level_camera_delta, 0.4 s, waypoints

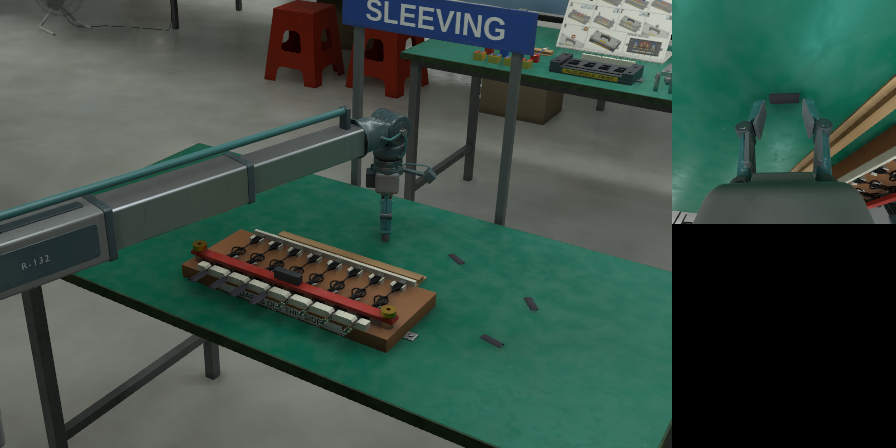R 121 866 1733, 0 100 0, -6 0 -100, 47. Base. Camera 903, 0 45 89, 100 -1 0

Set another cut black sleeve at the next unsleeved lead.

R500522500500500500506
